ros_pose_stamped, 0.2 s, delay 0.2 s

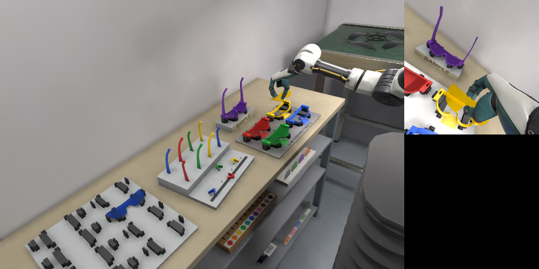R 511 -533 99, 1 1 -100, 98 -20 1, 19, tips 15 28 125, 24 62 125, 7 62 126, -10 42 57, -22 41 52. Base. Camera 190 590 697, 46 -69 -56, -86 -50 -9
pose: {position: {x: 0.5106, y: -0.5326, z: 0.0988}, orientation: {x: -0.773, y: -0.634, z: -0.008, w: 0.003}}
gripper: {position: 0.0190}
thumb: {thumb_x: 0.0151, thumb_y: 0.0276, thumb_z: 0.1246}
index: {index_x: 0.0236, index_y: 0.0616, index_z: 0.1247}
middle: {middle_x: 0.0066, middle_y: 0.0617, middle_z: 0.1259}
ring: {ring_x: -0.0098, ring_y: 0.0422, ring_z: 0.0572}
little: {little_x: -0.0217, little_y: 0.0409, little_z: 0.0521}
base: {forward: 0.0000, left: 0.0000, turn_left: 0.000}

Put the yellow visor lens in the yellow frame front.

pose: {position: {x: 0.5108, y: -0.5324, z: 0.0800}, orientation: {x: -0.776, y: -0.631, z: 0.019, w: -0.013}}
gripper: {position: 0.0046}
thumb: {thumb_x: 0.0159, thumb_y: 0.0370, thumb_z: 0.1228}
index: {index_x: 0.0230, index_y: 0.0578, index_z: 0.1235}
middle: {middle_x: 0.0061, middle_y: 0.0569, middle_z: 0.1237}
ring: {ring_x: -0.0099, ring_y: 0.0423, ring_z: 0.0569}
little: {little_x: -0.0214, little_y: 0.0409, little_z: 0.0522}
